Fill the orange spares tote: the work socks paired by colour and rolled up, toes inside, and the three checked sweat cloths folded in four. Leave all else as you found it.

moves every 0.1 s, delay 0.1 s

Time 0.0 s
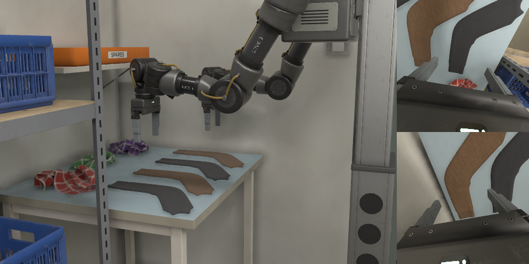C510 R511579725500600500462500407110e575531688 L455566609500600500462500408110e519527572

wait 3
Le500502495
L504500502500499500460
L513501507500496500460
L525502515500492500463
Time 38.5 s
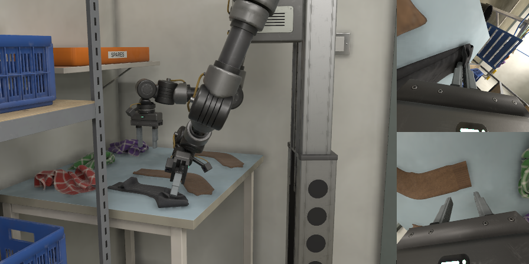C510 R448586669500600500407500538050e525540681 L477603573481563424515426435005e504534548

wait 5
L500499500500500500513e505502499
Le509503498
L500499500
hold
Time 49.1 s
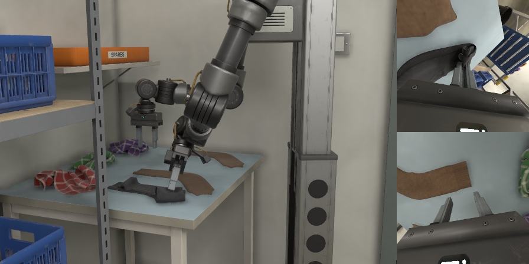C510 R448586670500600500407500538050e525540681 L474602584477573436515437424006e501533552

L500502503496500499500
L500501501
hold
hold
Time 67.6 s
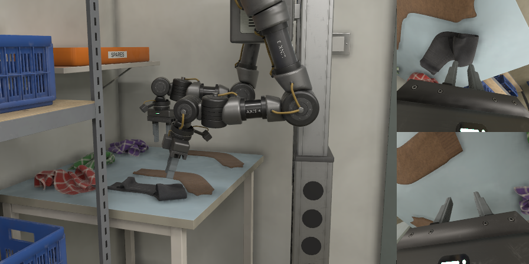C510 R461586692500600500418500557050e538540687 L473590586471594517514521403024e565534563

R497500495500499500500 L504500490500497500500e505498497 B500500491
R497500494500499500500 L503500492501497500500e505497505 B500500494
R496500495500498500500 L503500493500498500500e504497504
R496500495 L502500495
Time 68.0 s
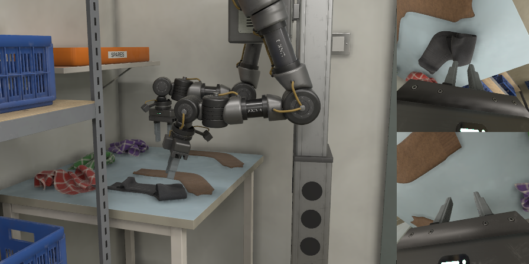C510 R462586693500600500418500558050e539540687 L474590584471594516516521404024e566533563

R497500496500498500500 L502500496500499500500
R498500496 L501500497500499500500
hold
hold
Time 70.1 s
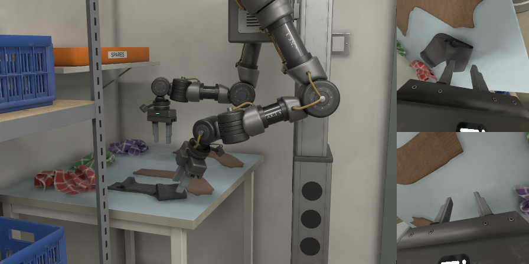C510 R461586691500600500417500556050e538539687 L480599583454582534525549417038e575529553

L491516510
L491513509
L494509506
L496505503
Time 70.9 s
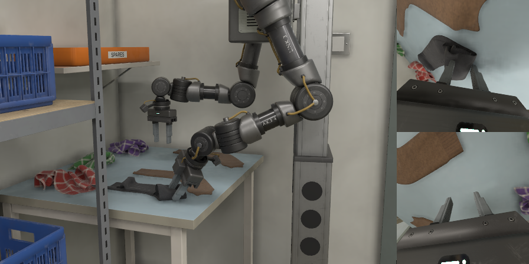C510 R461586691500600500417500556050e538539687 L476605586454581535525550417038e571531557

L499502501501500500497
hold
hold
L499501502501500500497
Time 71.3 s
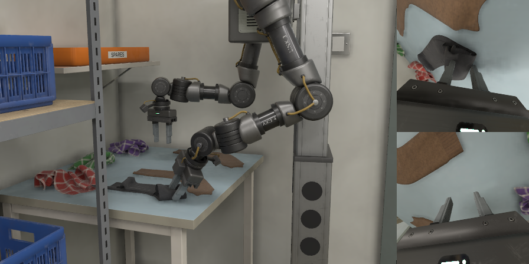C510 R461586691500600500417500556050e538539687 L476605586454581535525550417035e571531557

L499501501500500500497
L499501501500500500497
L499500500500500500497
L499500500500500500497
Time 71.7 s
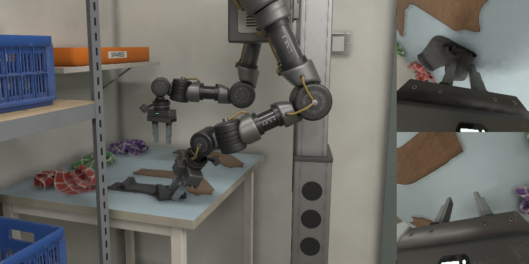C510 R460586691500600500417500556050e538540687 L476605587454582535525550417029e571531557

L500500500500500500497
L500500500500500500497
L500500500500500500497
L500500500500500500497
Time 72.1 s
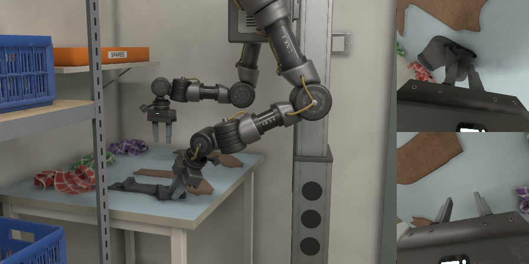C510 R460586691500600500417500556050e538539687 L476605587454582535525550417023e571531557

L500500500500500500497
L500500500500500500497
L500500500500500500497
L500500500500500500497
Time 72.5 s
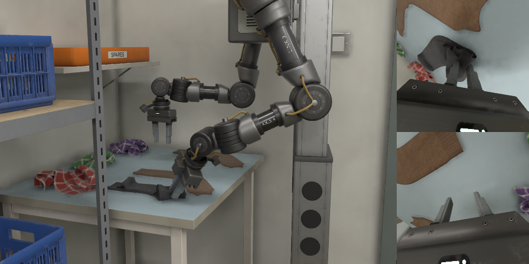C510 R460586691500600500417500556050e538539687 L476605587454582535525550417018e571531557

L500500500500500500497
L500500500500500500497
L500500500500500500497
hold
L500500500500500500497
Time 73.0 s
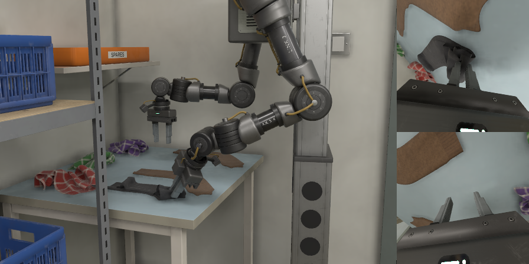C510 R461586691500600500417500556050e538539687 L476605587454581535525550417010e571531557

hold
L500500500500500500497
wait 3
L500500500500500500497
Le498500482
L500500500500500500497e494499464
Le490499452
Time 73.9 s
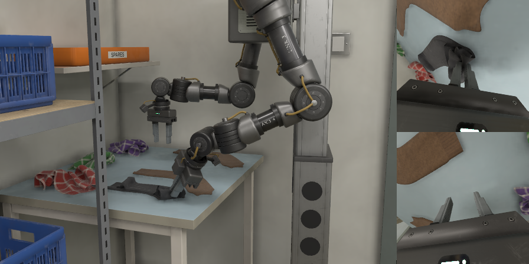C510 R461586691500600500417500556050e538539687 L476605587454581535525550417009e570531550

L500500499500500500497e486498452
L500500500500500500504e482497454
Le478496455
Le475496458
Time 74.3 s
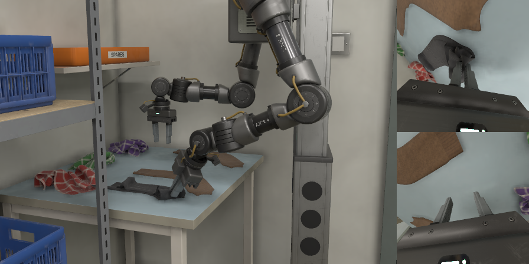C510 R461586691500600500417500556050e538539687 L476605587454581535525550417009e563530532

Le472495460
Le469494463
Le467494467
Le465494470
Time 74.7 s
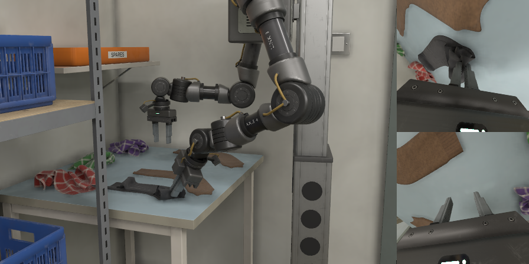C510 R460586691500600500417500556050e538540687 L476605587454581535525550417009e552528518

Le464493473
Le463493477
Le462493480
Le462493483
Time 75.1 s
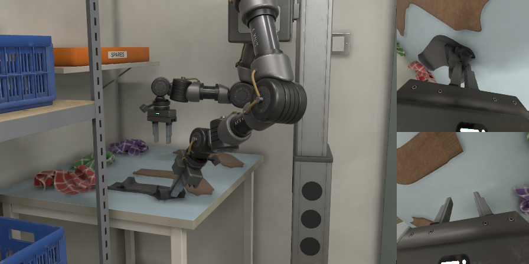C510 R461586691500600500417500556050e538540687 L476605587454581535525550417009e538525509

Le462493486
Le462493489
Le462493492
Le463493495
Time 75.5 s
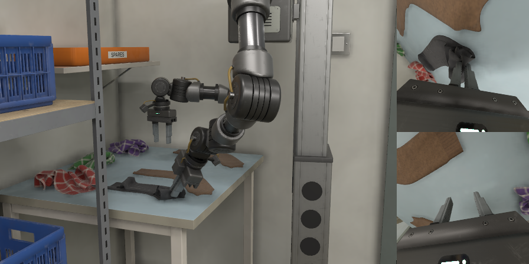C510 R461586691500600500417500556050e538540687 L476605587454581535525550417009e527523505

Le464493497
Le465493500
Le465493502
Le465493504
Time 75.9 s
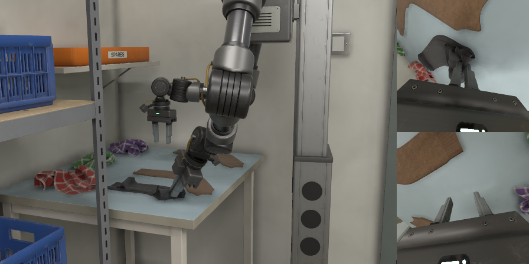C510 R460586691500600500417500556050e538539687 L476605586454581535525550417009e509520503

L500500501e467494506
L500498502497500499500e476497506
L499495503493499498500
L499491505488497496500
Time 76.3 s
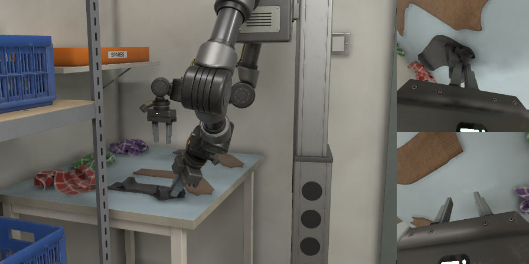C510 R460587691500600500417500556050e538540687 L476604587454583532526546415009e500519506

L499487506485496494500
L498485506483496494500
L497485507483496494500
L497488509483496493500
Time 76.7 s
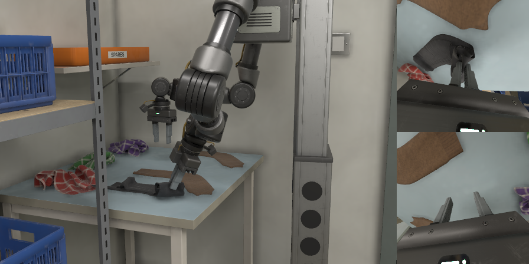C510 R460586691500600500417500556050e538540687 L475599589460591511533525409009e496522512

L495490510484494492500
L495493511485493492500
L494496512485492491500
L493497513485492491500
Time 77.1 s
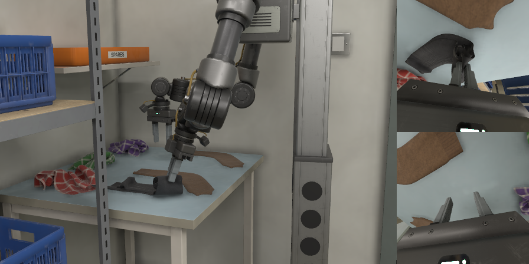C510 R461586691500600500417500556050e538540687 L473596593469595491541505409008e502529521

L493497514485491491500
L492499513487490491500
L492502511488489490500
L493505510489489489500
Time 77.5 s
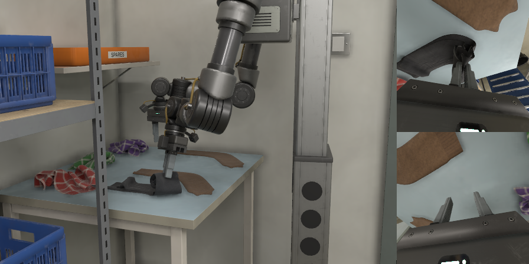C510 R460586691500600500417500556050e538540687 L470595598483594470551483416008e503535539

L493505510490489490500
L492505510490489490500
L491505511490488490500
L490508511491488490500
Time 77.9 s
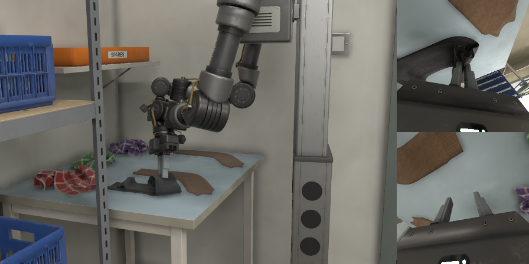C510 R461586691500600500417500556050e538540687 L467598602505589455560461430008e501537560

L489509510492489492500
L490509508493491494500
L492506506495493496500
L496504504497495497500
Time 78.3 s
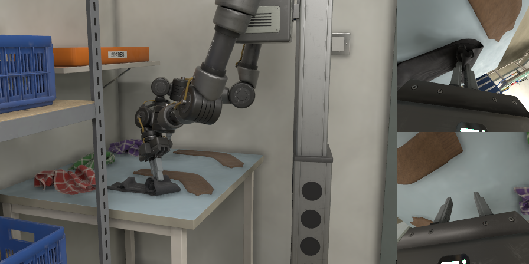C510 R460586691500600500417500556050e538540687 L463601606520583448564449443008e496535575

L498502502
L499501501500499499504
hold
hold
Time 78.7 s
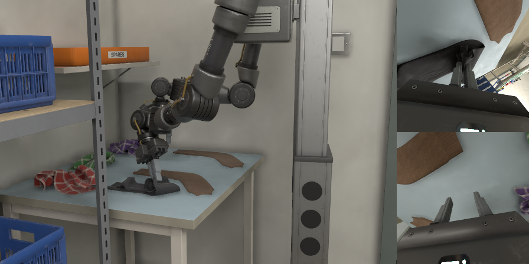C510 R461586691500600500417500556050e538540687 L462602606522582448565447445008e496534577

hold
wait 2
L499501501500498500500
L497501502500496499500
L494501504501494498500
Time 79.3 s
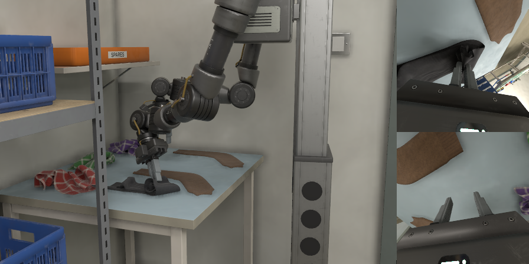C510 R461586691500600500417500556050e538540687 L462602606524582448566447446008e495534579

L492500505501493498500
L493501505501493498500
L495501504501494498500
L497500503501496499500
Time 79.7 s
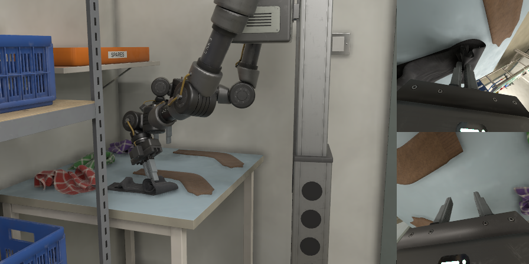C510 R460586691500600500417500556050e538540687 L459602608531582452568445452008e493532583

L498500502
hold
hold
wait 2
L502498498500499500522
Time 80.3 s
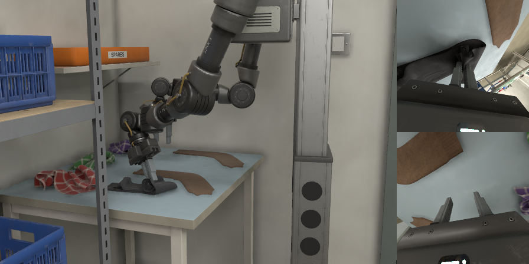C510 R460586691500600500417500556050e538540687 L459602609532582453569446452008e492531584

L504497497
hold
L502499499
L501499500
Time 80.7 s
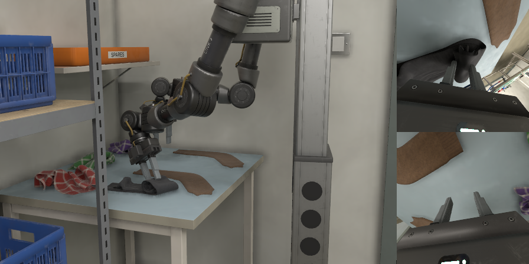C510 R461586691500600500417500556050e538540687 L460602608532582453570446453030e493532582

hold
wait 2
L498499501
L495498503501500501500
L492496505
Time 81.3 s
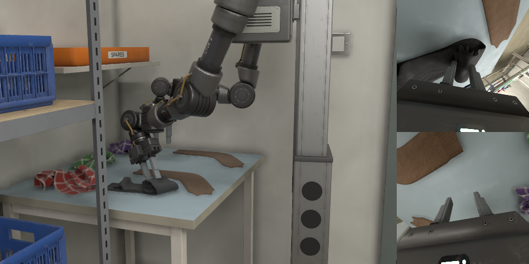C510 R461586691500600500417500556050e538540687 L459601608532582453570446453030e493532582

L491495506501500502500
L490495506501500502500
L490495506502500502500
L491496505
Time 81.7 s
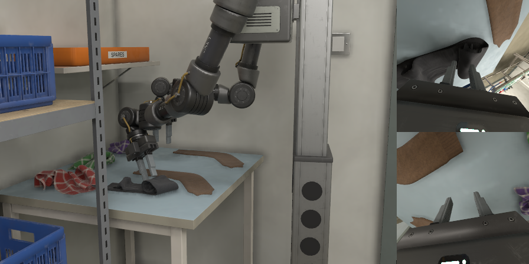C510 R460586691500600500417500556050e538540687 L456599611530584454571448452030e491530584

L493497504501500501500
L496498503
L498499502500500501500
hold
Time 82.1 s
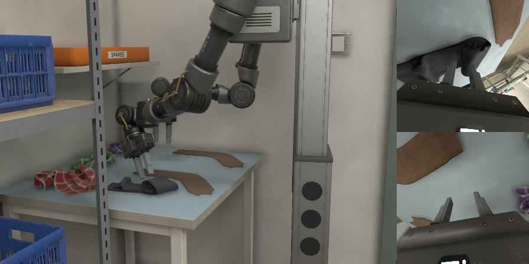C510 R460586691500600500417500556050e538540687 L454598612529584455571450452030e490530585

hold
L500500499
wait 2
L500495500502501503514
L500490499505502506500
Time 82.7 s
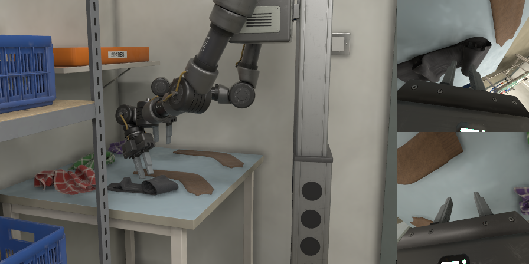C510 R460586691500600500417500556050e538540687 L453598612529585455572450451030e490530584

L501485497507503510500
L504482496509503513500
L510485494511503514500
L515491492512503513500
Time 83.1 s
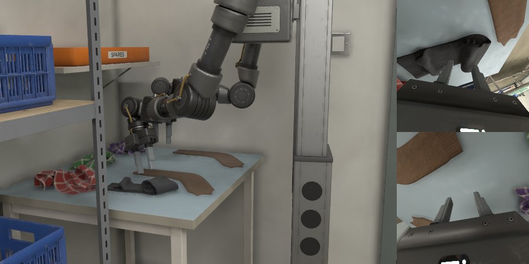C510 R460586691500600500417500556050e538540687 L454593611517591462575463445044e494534574

L518495491512503513500
L519495491512503513500
L519496491513504512500
L518497491513504512500
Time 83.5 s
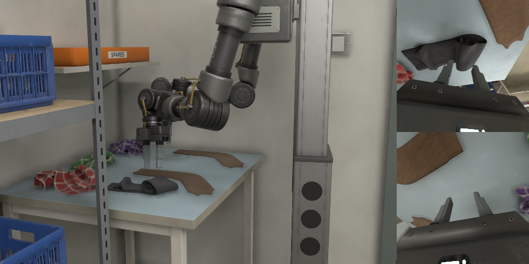C510 R461586691500600500417500556050e538540687 L461590608496598479577490437044e505538553

L517500491513504512500
L517503492513503512500
L518505493513504512500
L517504494513504512500
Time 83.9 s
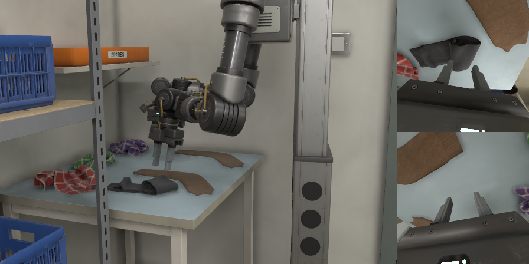C510 R460586691500600500417500556050e538540687 L468590605479598498574514434044e515537537

L514503494511503510500
L511502495508502507500
L507502497505501505500e505493482
L504501499503501503500e501495488
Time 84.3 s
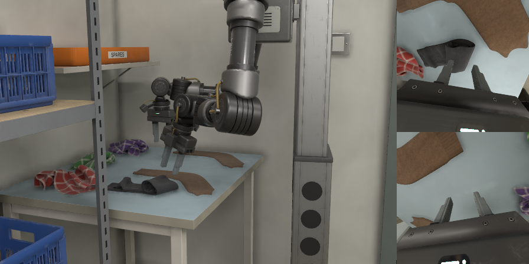C510 R461586691500600500417500556050e538540687 L473591603468594511569530434044e520535528

hold
hold
hold
hold
L499504501502499503503
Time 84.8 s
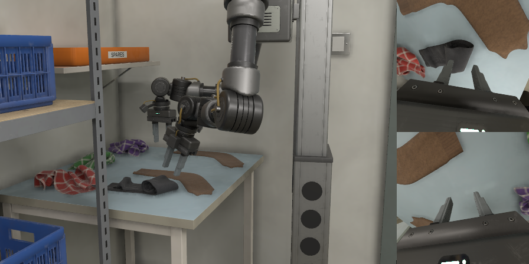C510 R461586691500600500417500556050e538539687 L474591602466593514567534434044e520534525

L497510501504498506500
L495516501506497509500
L494520502507496511500e504500498
L492521503506497509500e502501502
